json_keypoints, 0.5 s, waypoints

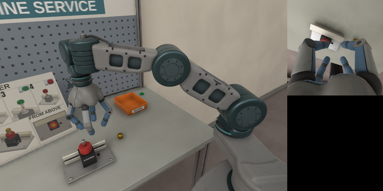R 499 303 153, -1 0 -100, -38 -92 0, 56, tips 0 -38 157, 38 0 157, 0 38 157, -38 0 158. Base. Camera -12 397 515, 75 -46 -47, -54 -84 -4
{"arm": {"points": [499.5, 303.7, 272.6, 513.5, 338.8, 152.4, 484.1, 268.2, 152.7], "thumb": [0.0, -37.9, 157.0], "index": [38.2, 0.0, 157.3], "middle": [0.0, 37.6, 157.1], "ring": [-38.0, 0.0, 157.6]}, "base": [0.0, 0.0, 0.000]}

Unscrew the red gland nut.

{"arm": {"points": [483.9, 348.8, 232.6, 500.3, 383.5, 112.7, 466.8, 314.8, 112.6], "thumb": [0.0, -38.7, 156.5], "index": [38.1, 0.0, 157.4], "middle": [0.0, 37.5, 157.1], "ring": [-37.9, 0.0, 157.7]}, "base": [0.2, 0.0, 0.000]}
